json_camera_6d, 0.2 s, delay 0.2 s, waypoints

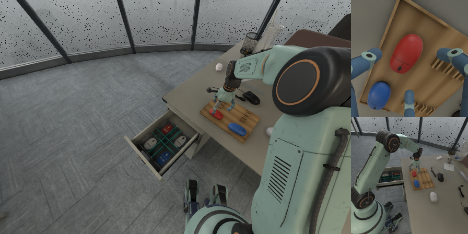R 263 -59 703, 0 56 83, 71 -58 39, 91, tips 0 -54 147, 46 27 147, -47 27 147. Base. Head 9 57. Camera 845, 0 -55 -84
{"arm": {"position": [0.263, -0.059, 0.703], "rotation": [-0.700, -0.595, 0.396, 0.714, -0.580, 0.392], "gripper": 0.091, "thumb": [0.000, -0.054, 0.147], "index": [0.046, 0.027, 0.147], "middle": [-0.047, 0.027, 0.147]}, "base": [0.000, 0.000, 0.000], "head": [0.160, 0.990]}

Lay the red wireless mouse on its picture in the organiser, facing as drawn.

{"arm": {"position": [0.271, -0.037, 0.734], "rotation": [-0.700, -0.594, 0.396, 0.714, -0.580, 0.392], "gripper": 0.073, "thumb": [0.000, -0.047, 0.147], "index": [0.040, 0.023, 0.147], "middle": [-0.040, 0.024, 0.147]}, "base": [0.000, 0.000, 0.000], "head": [0.160, 0.989]}
